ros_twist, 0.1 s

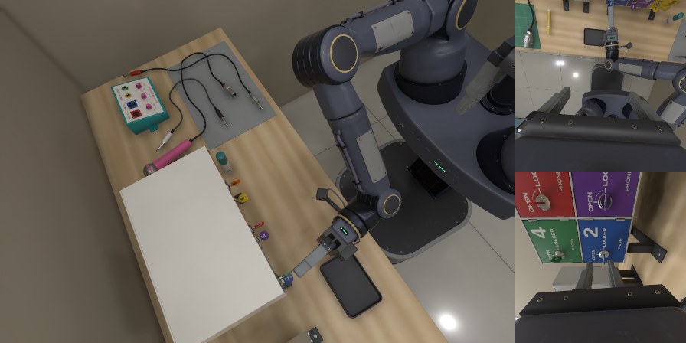R 597 104 929, 98 19 -1, 1 -8 -100, 26. L 366 128 1269, 0 0 -100, 0 -100 0, 110. Camera 637 148 1563, -10 -40 -91, -87 47 -11

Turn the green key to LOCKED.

right_twist: {linear: {x: -0.025, y: 0.000, z: 0.136}, angular: {x: -1.93, y: -0.07, z: -0.24}}
right_gripper: {position: 0.026}
left_twist: {linear: {x: 0.000, y: 0.000, z: 0.000}, angular: {x: 0.00, y: 0.00, z: 0.00}}
left_gripper: {position: 0.110}
